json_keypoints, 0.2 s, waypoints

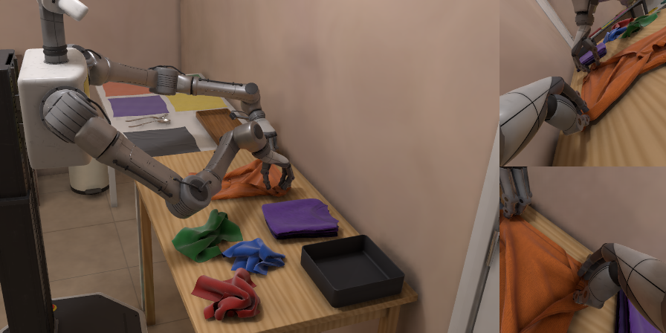R 727 -4 813, 0 0 -100, 100 7 0, 32, tips 15 27 134, 25 74 136, 6 75 135, -11 75 131. L 760 223 809, 6 -25 -97, -23 94 -26, 0, tips 18 -45 132, 24 -61 135, 6 -60 135, -11 -57 132. Base. Camera 145 -1669 1747, 25 86 -44, 96 -26 4
{"right": {"points": [727.4, -3.4, 933.0, 701.5, -5.8, 813.1, 752.9, -2.2, 813.0], "thumb": [14.6, 26.8, 134.3], "index": [24.6, 74.1, 135.6], "middle": [6.2, 75.0, 135.4], "ring": [-11.5, 74.8, 131.4]}, "left": {"points": [752.6, 253.2, 924.4, 757.7, 232.2, 806.0, 762.4, 213.5, 811.2], "thumb": [17.9, -45.4, 131.9], "index": [24.1, -60.9, 134.9], "middle": [6.5, -59.9, 134.6], "ring": [-10.9, -56.6, 131.7]}, "base": [0.0, 0.0, 0.000]}

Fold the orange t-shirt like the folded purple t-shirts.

{"right": {"points": [727.0, -4.1, 928.4, 701.0, -6.3, 808.4, 752.9, -2.6, 808.4], "thumb": [14.8, 26.6, 134.4], "index": [24.7, 74.0, 135.6]}, "left": {"points": [752.6, 253.0, 924.3, 757.7, 232.1, 805.8, 762.3, 213.3, 811.0], "thumb": [17.9, -54.8, 128.4], "index": [23.0, -53.1, 132.1], "middle": [6.1, -57.8, 133.1], "ring": [-10.9, -57.2, 131.7]}, "base": [0.2, -0.1, 0.000]}
